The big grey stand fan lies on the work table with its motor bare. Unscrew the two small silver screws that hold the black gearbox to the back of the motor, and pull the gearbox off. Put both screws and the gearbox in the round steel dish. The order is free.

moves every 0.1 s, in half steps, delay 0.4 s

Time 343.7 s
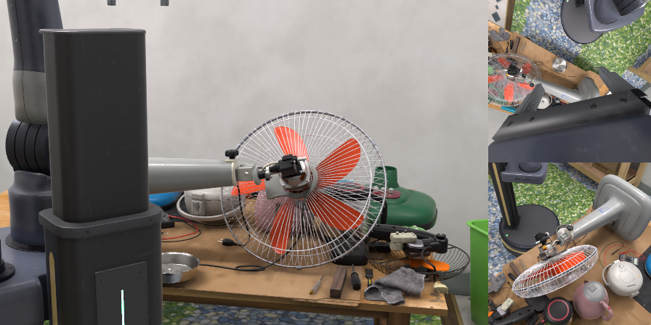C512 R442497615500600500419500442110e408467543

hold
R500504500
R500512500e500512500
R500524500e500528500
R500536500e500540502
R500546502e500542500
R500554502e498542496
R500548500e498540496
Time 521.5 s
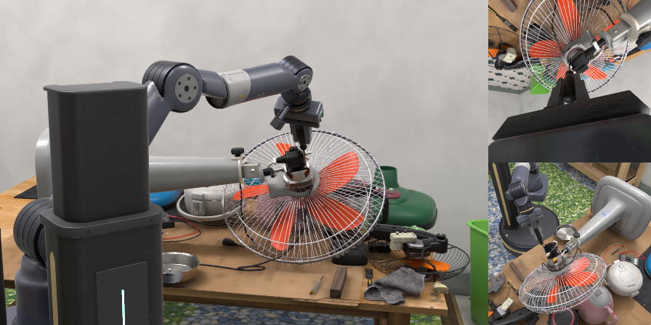C512 R534580685516577561416478549021e461537594

R498498498518592573500
R498498498518594573500
R498500500518592571500
R496498500520594571500
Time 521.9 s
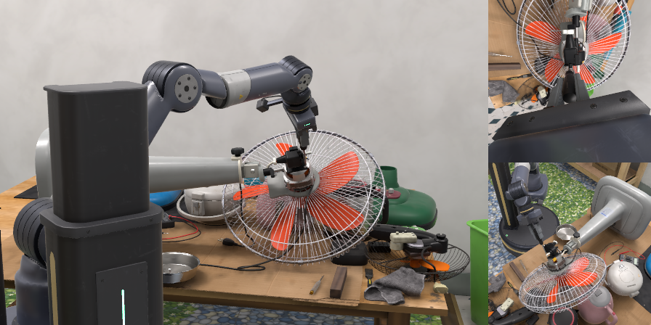C512 R534580685516578561488440579021e461537594

R496498498520594573500
R498498498520594573500
R498500498518592573500
R498498500518592573500
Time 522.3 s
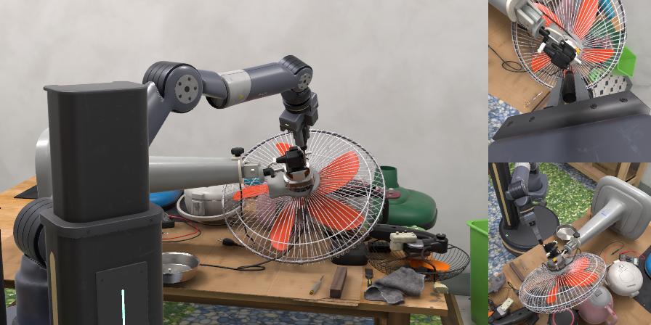C512 R534580685516578560569447550021e461537594

R498498500518594573500
R498498500518586567500
R498498500511554540500
R498498500503520516500
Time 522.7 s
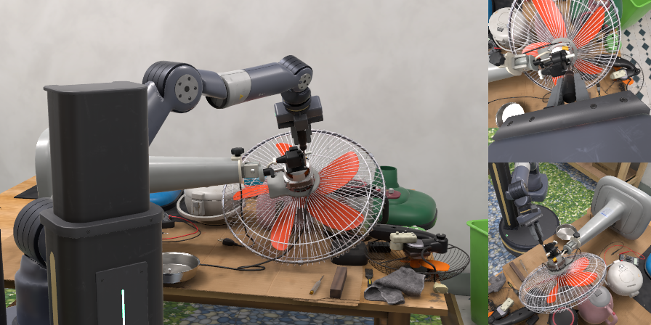C512 R533580685515579560598495482021e461537594

hold
hold
R498502502
R498506504500494494500
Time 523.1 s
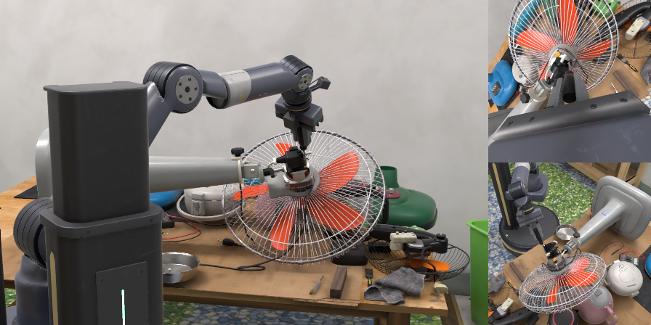C512 R533580685515579560580527446021e462537594

R498508504493462470500
R500508504486426441500
R500508504482408429500
R500508504480406425500
R500508504480408427500
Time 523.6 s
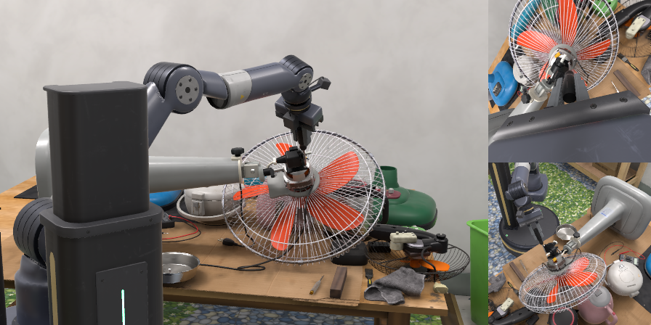C512 R533580685515578561583523450021e461537594

R500508504480404425500
R502508504480406427500
R500508504480406425500
R500508504480408425500
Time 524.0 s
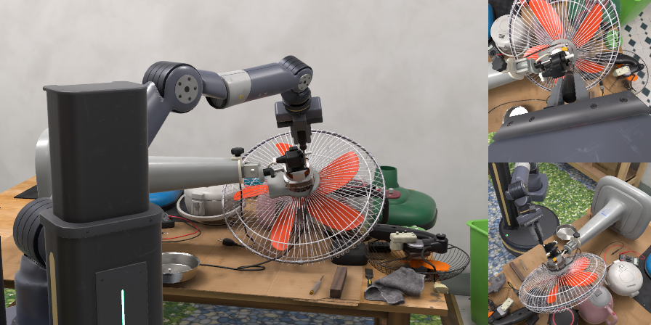C512 R533580685516578561595471512021e461537594

R502508504480406425500
R502508504480406425500
R502508504481406423500
R502508504481408423500
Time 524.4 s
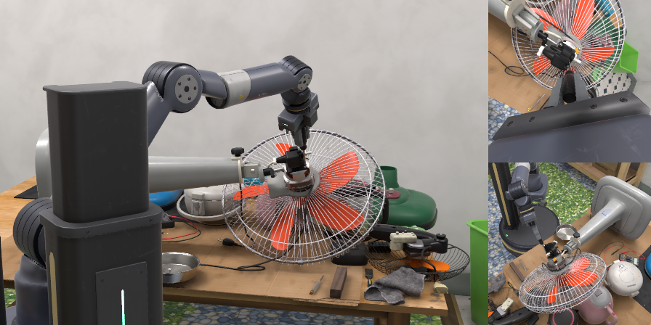C512 R533580685516577561538438569021e461536594

R502508504481406423500
R502508504481406423500
R502506506481408423500
R502506506481408423500
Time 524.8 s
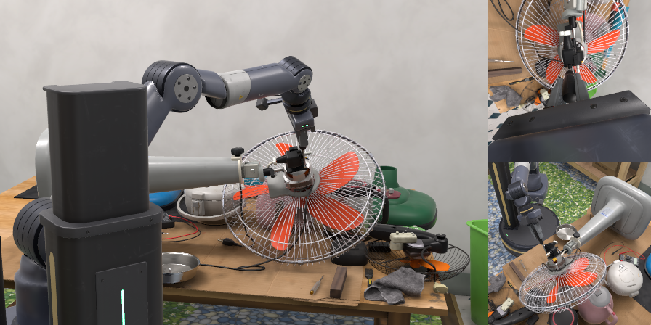C512 R533580685515577562453451573021e461537594

R502508504482408425500
R502508504483406423500
R502508506483406423500
R500506506481406423500
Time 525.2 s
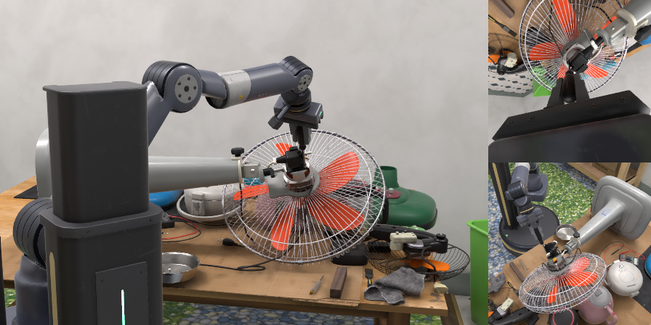C512 R533580685515577562403500523021e461537594

R500508506482408425500
R500508504483406423500
R500508504482408425500
R502508504480406425500
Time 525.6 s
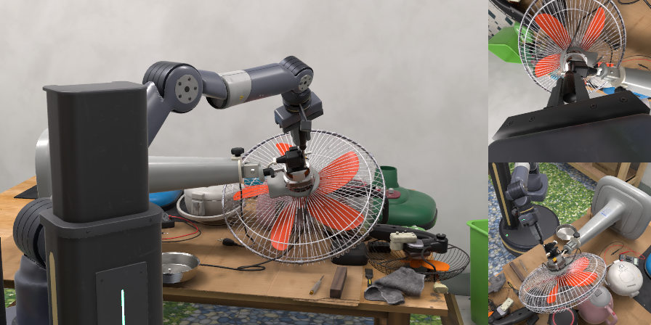C512 R533580685514578562426549455021e462537594

R502508504482414431500
R502508504490444454500
R500508506497478482500
hold
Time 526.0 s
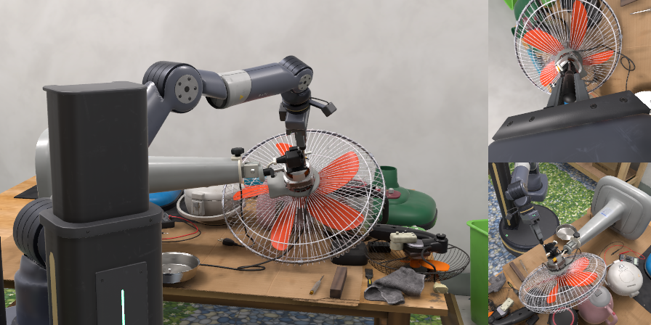C512 R533580685514578561504561421021e462537594

hold
R500502502
R500498500502506504500
R500496500507540528500
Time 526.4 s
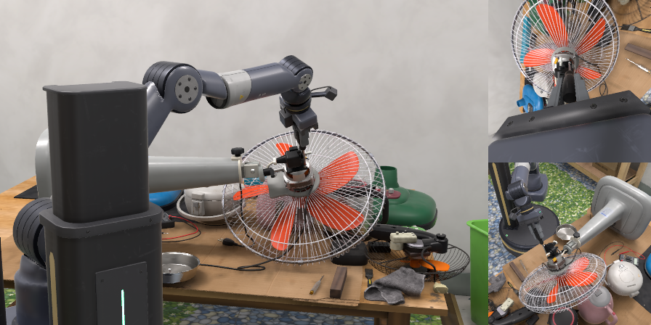C512 R533580685514578561545550426021e462537594

R500496500514574557500
R498498500518588569500
R500498500520594573500
R498498500518592571500
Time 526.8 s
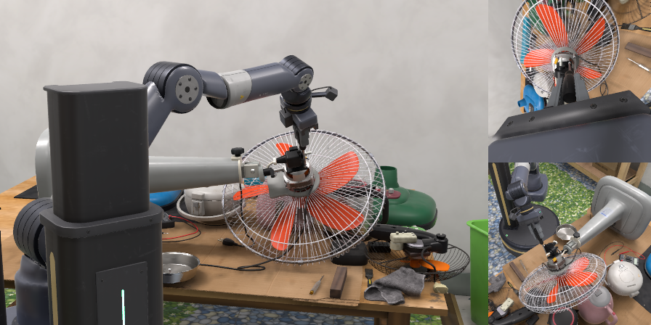C512 R533580685515578561531555422021e461537594

R498498500518592573500
R498498500520594575500
R500498498520592573500
R500498498518594573500
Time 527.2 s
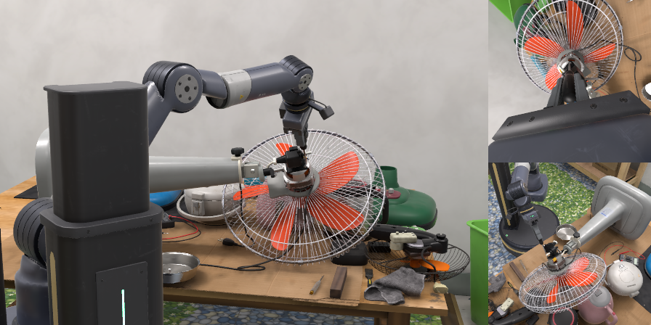C512 R533580685515578561449559438021e461537594

R500498498518594573500
R498498500520594573500
R498498498520592573500
R498498498520592573500
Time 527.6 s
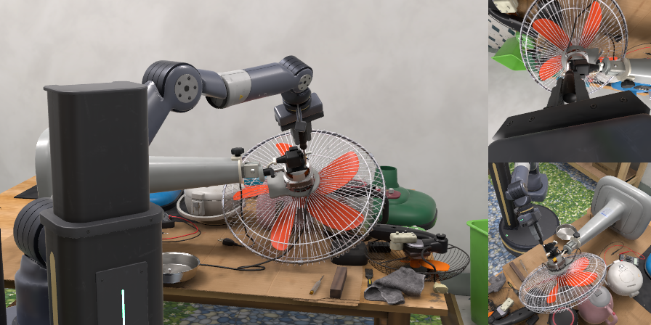C512 R534580685515577561402520500021e461537594

R500500498518592573500
R498500498518594575500
R498500498520594573500
R498498498520596573500
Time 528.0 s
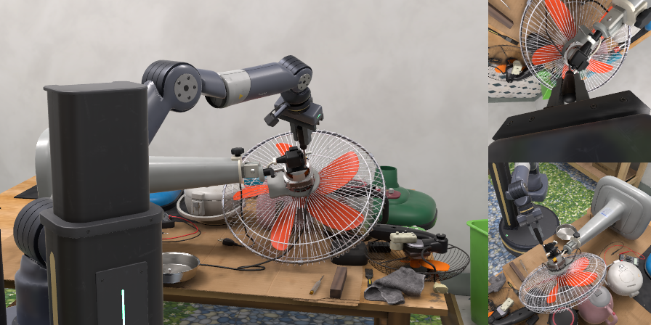C512 R534580685516577561429466561021e461536593

R498498500518592571500
R498498500518590571500
R496498498520594573500
R496498498520592573500
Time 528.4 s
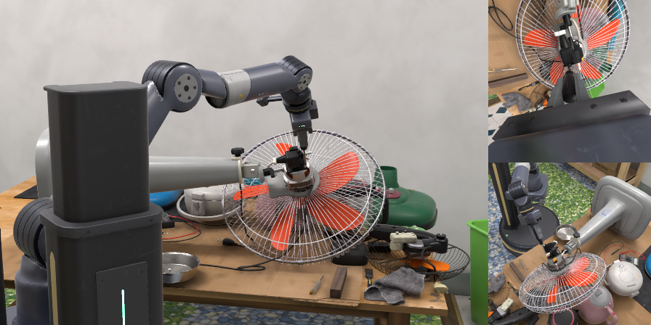C512 R534580685516578561511437577021e461536593

R498498498520594573500
R498500498518594573500
R496498500518592573500
R498498500518592571500
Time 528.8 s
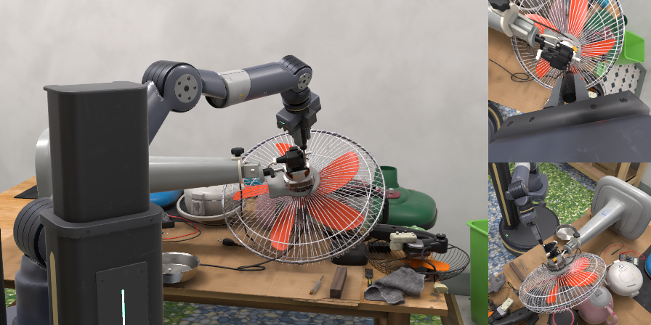C512 R533580685516578560583456535021e461536594

R498496500518588569500
R498496500513554542500
R498498500505522516500
R498498500500504502500
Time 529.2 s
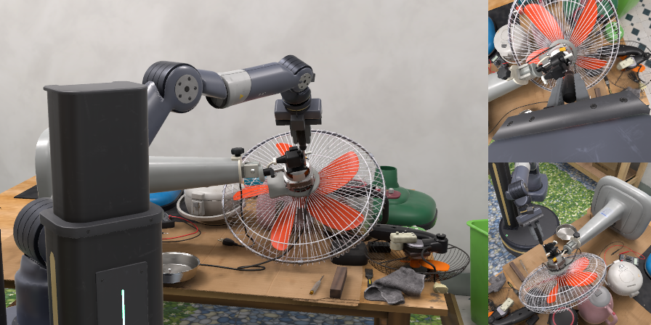C512 R533580685515579560594508466021e461537594

hold
hold
R498504502
R498508504500494494500
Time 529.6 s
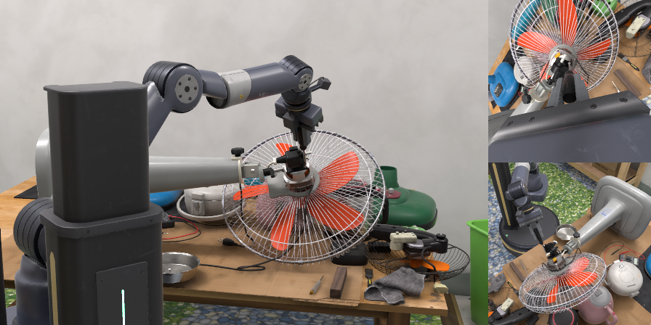C512 R533580685515578560579527445021e461537594

R498508504493462470500
R498508504484426443500
R498508504480408429500
R500510502480406427500
R500510502480406427500
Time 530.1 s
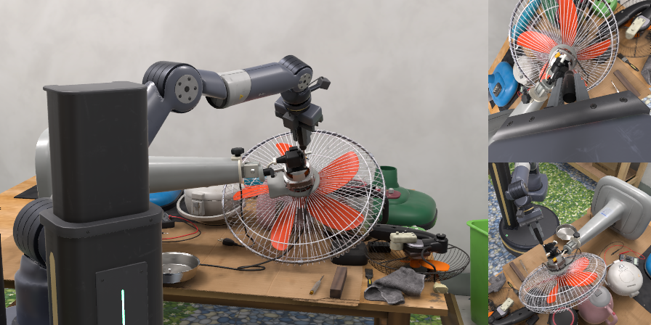C512 R533580685515578561583523449021e461537594

R500508502480404427500
R500508504478406425500
R500508504478406425500
R500508504480408427500
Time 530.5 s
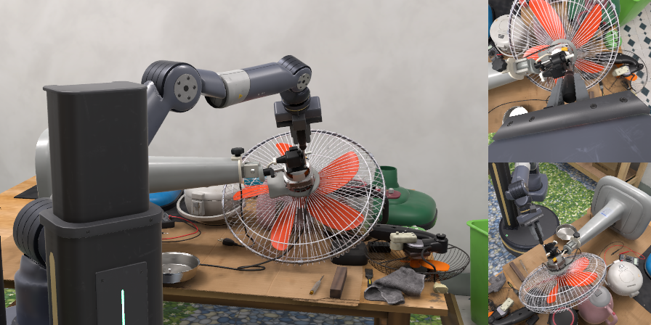C512 R533580685516578561595471512021e461536594

R502508502480406425500
R502508502480404425500
R502508504480408427500
R500508504481406423500
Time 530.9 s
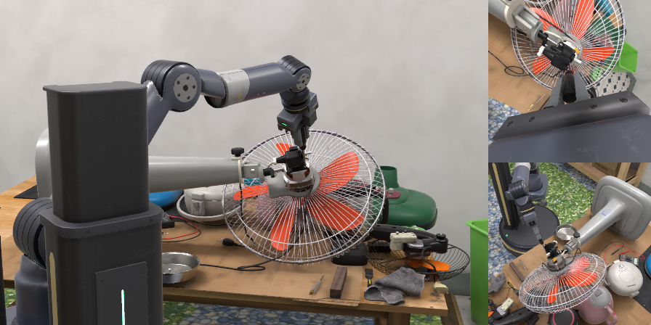C512 R533580685516578561539438568021e461536594

R500508504480408425500
R502508504480406425500
R502508504480408425500
R500508504482408425500
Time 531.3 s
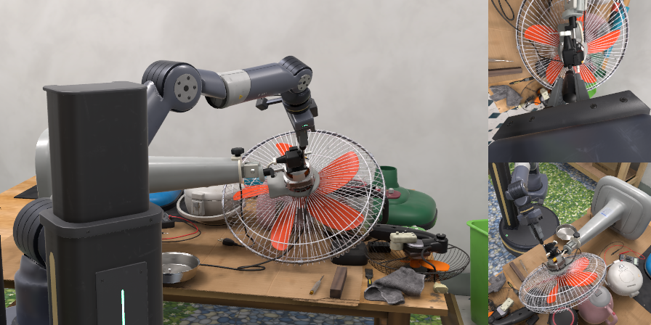C512 R533580685515577562453451573021e461536593

R500508504481406423500
R500506506482408425500
R500506506482408425500
R500508506482406425500
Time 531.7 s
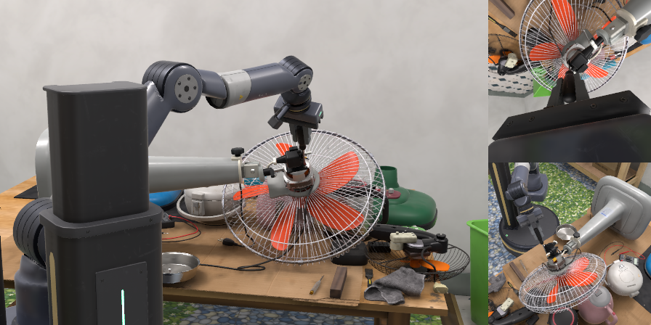C512 R533580685515577562402501522021e461536593

R500508504482406425500
R500508504482406427500
R500508506482406425500
R498508504482406425500
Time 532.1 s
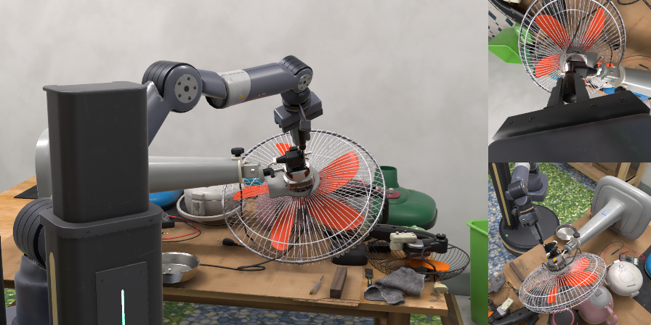C512 R533580685514578561426550455021e461537594

R498508504482414431500
R498508506489444456500
R500508506497478484500
hold
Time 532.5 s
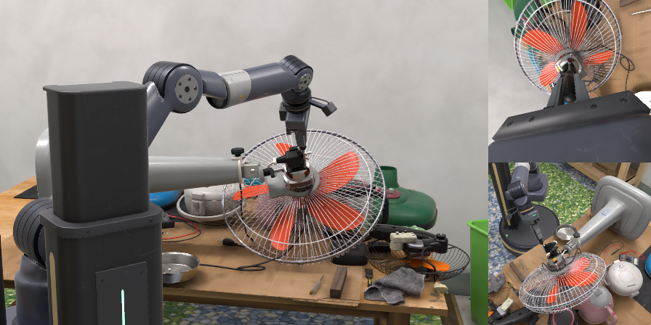C512 R533580685514578561504561421021e461537594

hold
R496502502
R496498500502506506500
R496498500507538530500
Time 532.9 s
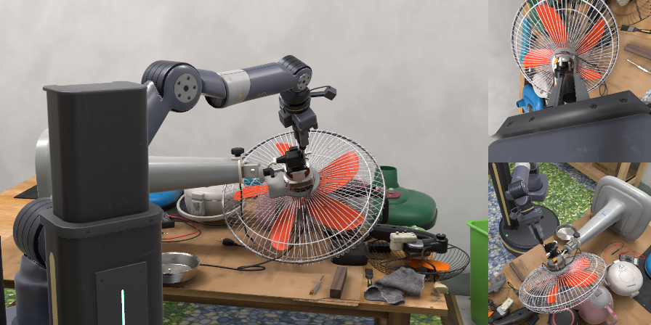C512 R533580685515578561545549426021e461537594

R498498498514574557500
R498498498518590571500
R498496500520594573500
R500498500518592571500
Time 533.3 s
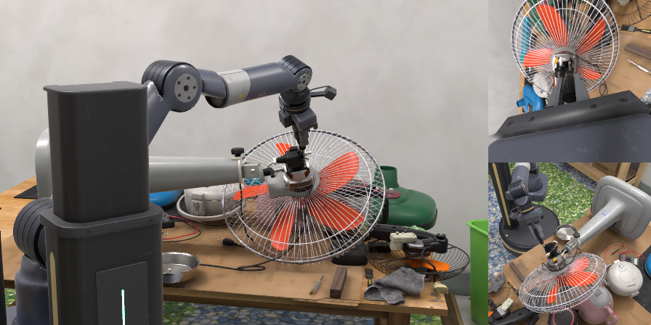C512 R533580685514578561539552424021e461536594

R498498500518590573500
R498498498520592573500
R500498498518592571500
R500496498518594573500
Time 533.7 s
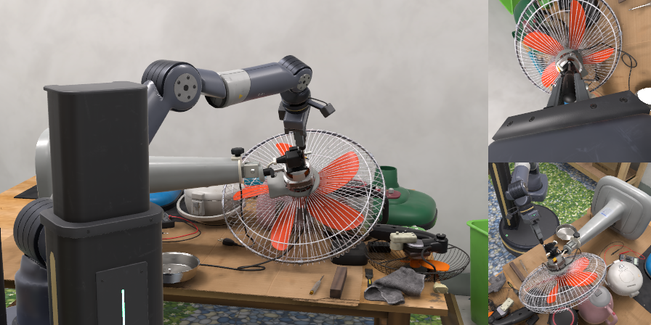C512 R533580685515578561458561433021e461536593

R500498500520594575500
R498498500520592573500
R498498498518592573500
R498498498518594573500
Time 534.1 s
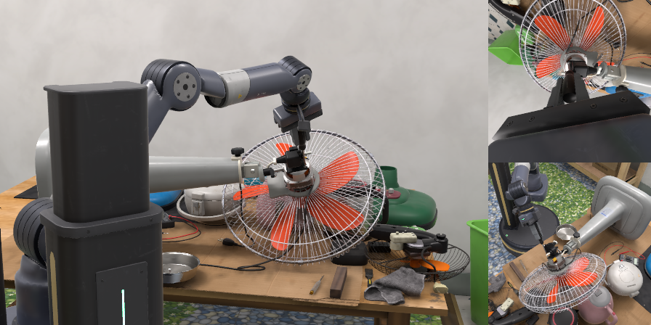C512 R533580685515577561404526491021e461536593

R498498498518592571500
R498498498520594573500
R498498498520594573500
R498498498518592571500
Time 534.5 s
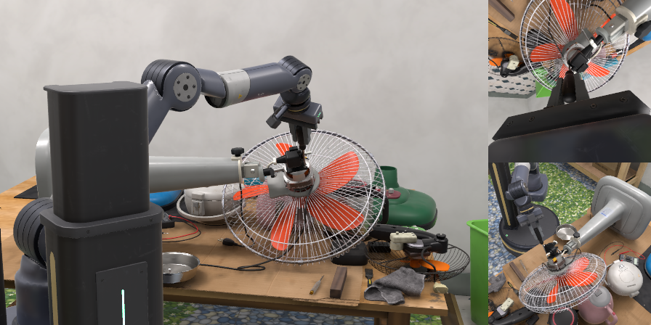C512 R533580685516578561422472556021e461536593

R498498498518592573500
R498500498520594573500
R498500498520592571500
R498498500518592573500
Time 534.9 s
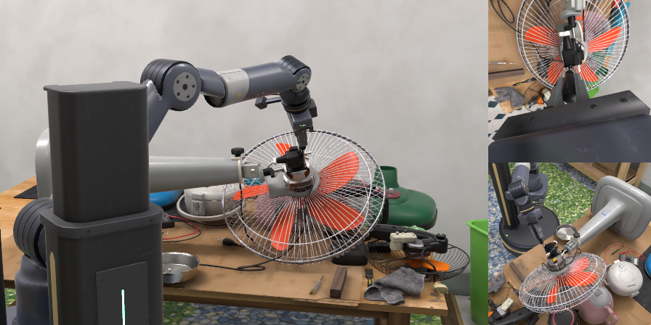C512 R533580685516578561499439579021e460536593

R498498500518592573500
R498498498518594573500
R496498498520594571500
R496498500520594573500
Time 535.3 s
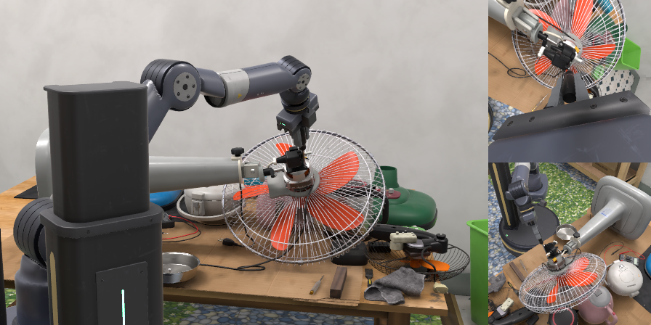C512 R533580684516578560576452543021e461536593

R496498500518586569500
R498498500511556542500
R498498500504520514500
hold
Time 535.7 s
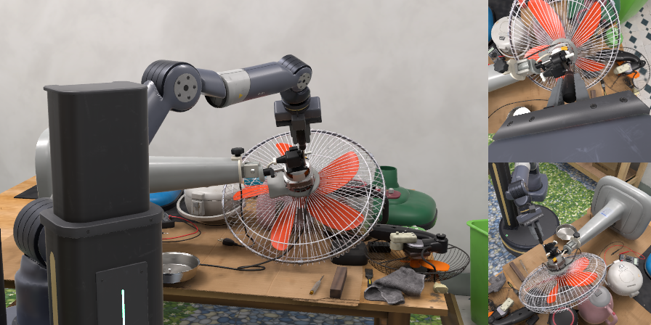C512 R533580684515578560597501474021e461536593

hold
R498502500500500500500
R500506504498494496500
R500508504493462470500
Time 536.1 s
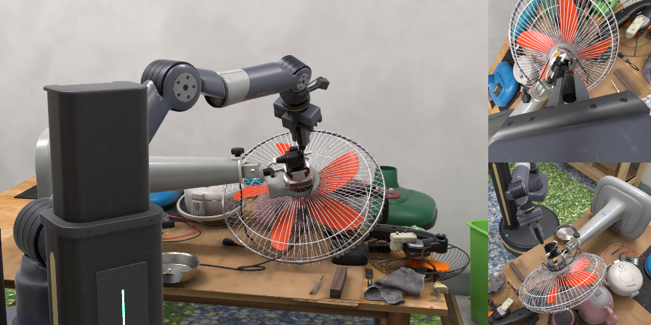C512 R533580685515578561580527446021e461536593

R500508504486426443500
R500508504482408429500
R500508504480406427500
R498506504480408427500
R498506504480406425500
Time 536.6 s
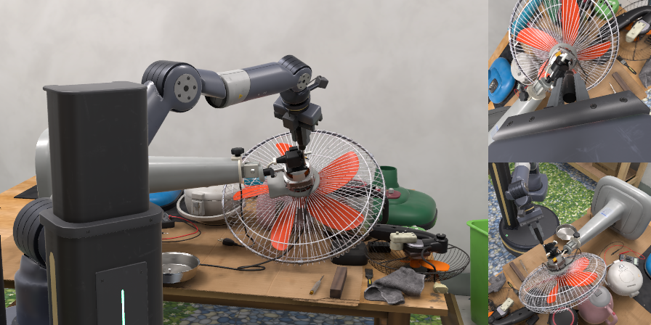C512 R533580685515578561591512461021e461536594

R500506504480404425500
R500506504480404427500
R500506504480404427500
R498506504480406427500
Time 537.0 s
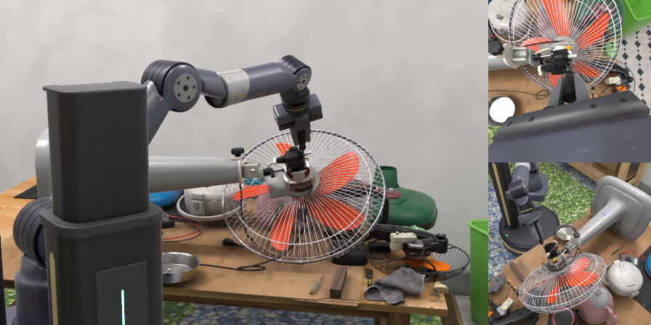C512 R533580685516578560587460529021e460536593

R498506504480406427500
R498506504480404427500
R498506504480406429500
R498506504480406427500
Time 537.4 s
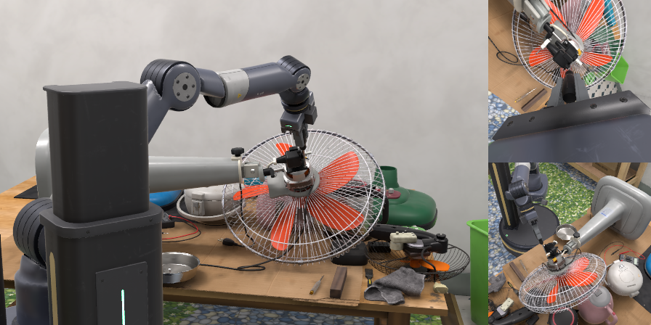C512 R533580685517578561517437576021e460536593

R496508504480406427500
R496508504480406427500
R496508504478404425500
R496508504478406427500
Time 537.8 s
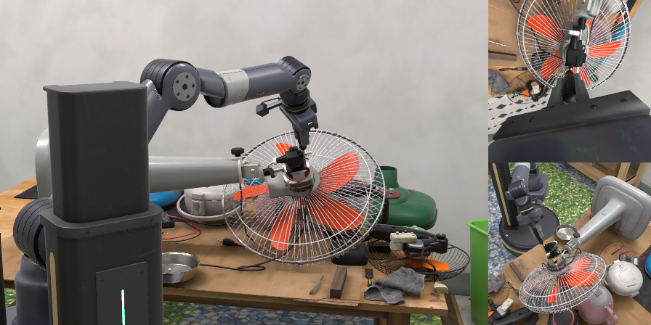C512 R533580685517577562434462565021e460536593

R498508504478406429500
R498508504478404427500
R496508504480406425500
R496508502480406427500
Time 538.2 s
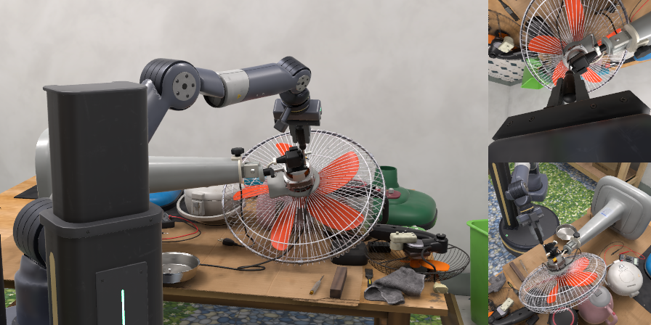C512 R533580685516577562401516506021e460536593

R498508502480406427500
R498508502480406427500
R498508504480408427500
R498508504480412431500
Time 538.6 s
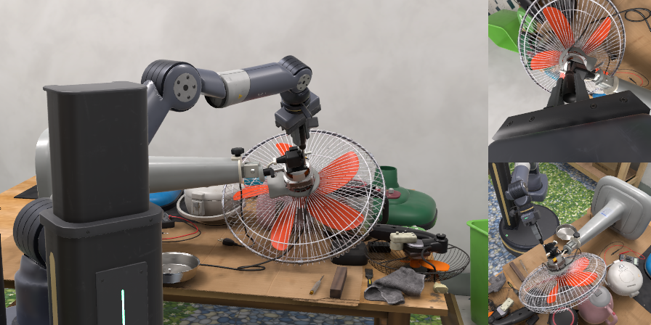C512 R533580685515577562443558442021e461536593

R498508504487444458500
hold
hold
R498508504500498500500
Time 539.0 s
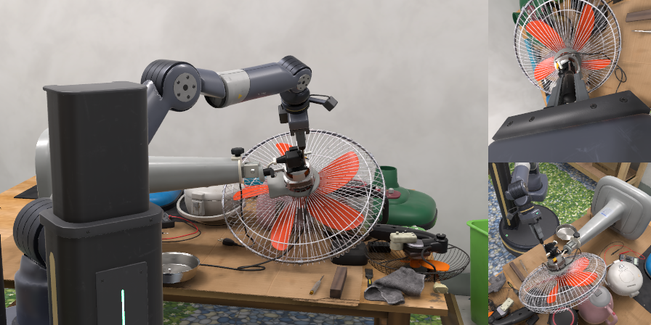C512 R533580685515578561526557422021e461536594

hold
hold
R498502502
R498498498500506504500
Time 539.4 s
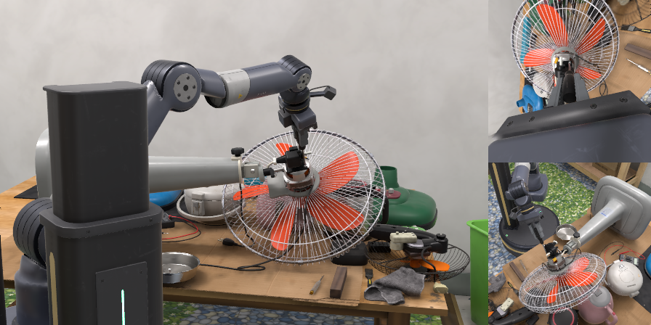C512 R533580685515578561545550426021e461536593

R498498498507538530500
R498496500514572559500
R500496500518590571500
R500498500518592571500
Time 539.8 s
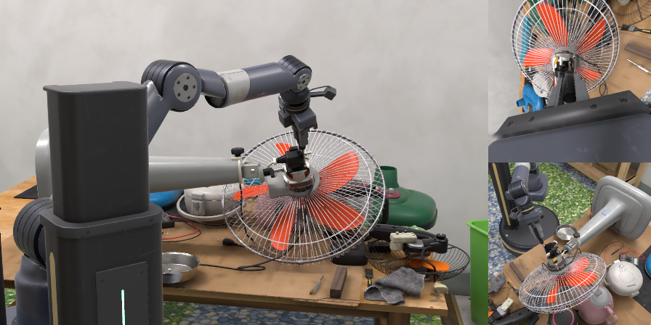C512 R533580685515578561543550425021e461536593

R498496498518594573500
R498498498518592573500
R498498500520592571500
R500498500520594573500
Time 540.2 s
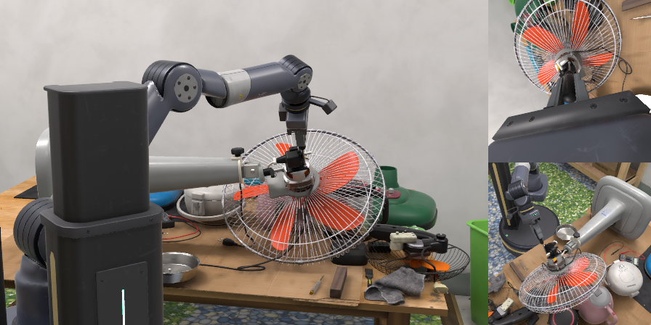C512 R533580685514578561468562429021e461536593

R500496498518594573500
R500498498518592573500
R498498500520594573500
R498498498518592573500
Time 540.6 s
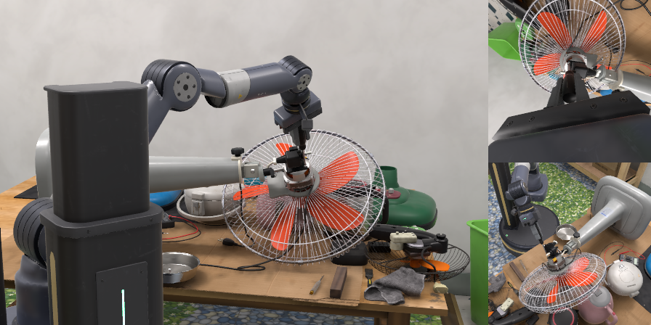C512 R533580685515577562407532482021e461536593

R498498498518592573500
R500498498520594573500
R498498498520594573500
R498498498518594573500
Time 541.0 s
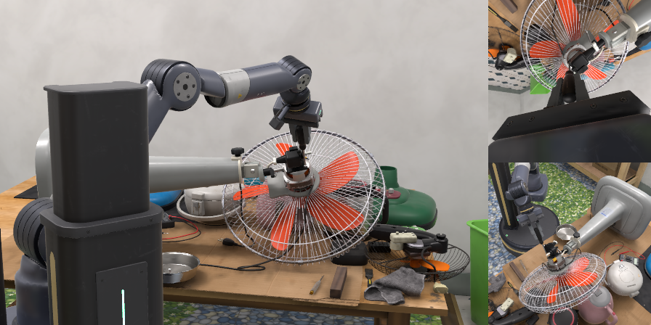C512 R533580685516578561415478549021e461536593

R498498498518594573500
R498500500520594573500
R498500498520594573500
R498498498520594573500
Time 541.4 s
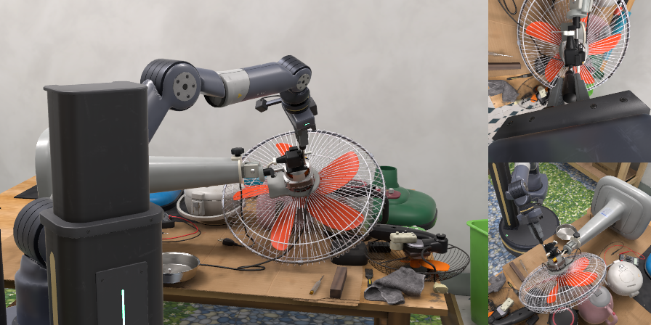C512 R533580684516578561488441579021e461536593

R498498498518594573500
R496498500518592573500
R496498500520594573500
R496498498520594573500
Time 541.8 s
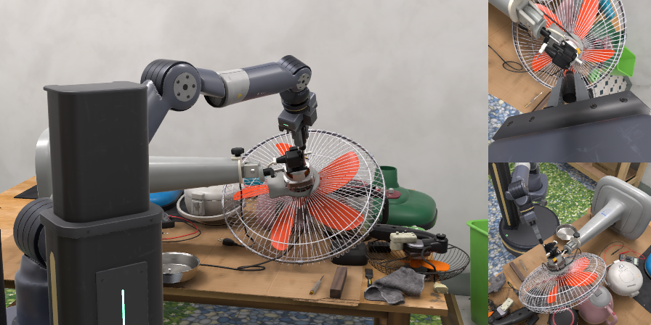C512 R533580684516578560569448549021e460536593

R498498498520594573500
R498498500516586567500
R498498500511554542500
R498498500503520516500
